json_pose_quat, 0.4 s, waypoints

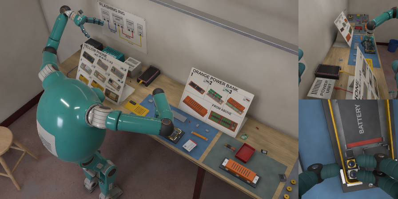R 405 -319 33, 0 -15 -99, -100 2 -1, 20, tips 0 -20 130, 12 18 131, -12 18 130. L 439 308 422, 24 -93 -30, -97 -24 -4, 126, tips 0 75 145, 12 -74 147, -12 -74 147. Base. Camera -484 -1116 1609, 46 47 -75, 69 -72 -3
{"right": {"position": [0.405, -0.319, 0.033], "rotation": [0.052, 0.699, -0.711, 0.055], "gripper": 0.020, "thumb": [0.000, -0.020, 0.130], "index": [0.012, 0.018, 0.131], "middle": [-0.012, 0.018, 0.130]}, "left": {"position": [0.439, 0.308, 0.422], "rotation": [0.354, 0.625, -0.507, 0.476], "gripper": 0.126, "thumb": [0.000, 0.075, 0.145], "index": [0.012, -0.074, 0.147], "middle": [-0.012, -0.074, 0.147]}, "base": [0.000, 0.000, 0.000]}

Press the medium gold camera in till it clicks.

{"right": {"position": [0.414, -0.331, 0.036], "rotation": [0.138, 0.707, -0.678, 0.147], "gripper": 0.021, "index": [0.012, 0.019, 0.131]}, "left": {"position": [0.440, 0.308, 0.422]}}
